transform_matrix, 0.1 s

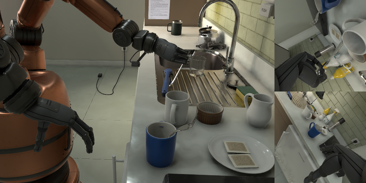R 243 -511 143, 0 0 -100, 100 0 0, 81, tips 13 -10 103, 18 89 104, 3 90 105, -11 90 102. L 601 -224 207, 90 14 -41, -18 98 -8, 0, tips 15 -31 91, 16 -45 92, 6 -37 56, -9 -35 50. Camera 319 -923 446, 16 89 -42, 99 -17 1
right matrix: 0.001 1.000 0.000 0.243 1.000 -0.001 0.000 -0.511 0.000 0.000 -1.000 0.143; gripper: 0.081; thumb: 0.013 -0.010 0.103; index: 0.018 0.089 0.104; middle: 0.003 0.090 0.105; ring: -0.011 0.090 0.102
left matrix: -0.387 -0.183 0.904 0.601 -0.146 0.980 0.136 -0.224 -0.910 -0.079 -0.406 0.207; gripper: 0.000; thumb: 0.015 -0.031 0.091; index: 0.016 -0.045 0.092; middle: 0.006 -0.037 0.056; ring: -0.009 -0.035 0.050

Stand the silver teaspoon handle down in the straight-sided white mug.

right matrix: 0.000 1.000 0.000 0.243 1.000 0.000 -0.001 -0.511 -0.001 0.000 -1.000 0.143
left matrix: -0.329 -0.073 0.941 0.596 -0.098 0.994 0.042 -0.234 -0.939 -0.079 -0.335 0.204; thumb: 0.015 -0.033 0.090; index: 0.016 -0.042 0.091; middle: 0.005 -0.037 0.056; ring: -0.008 -0.035 0.050
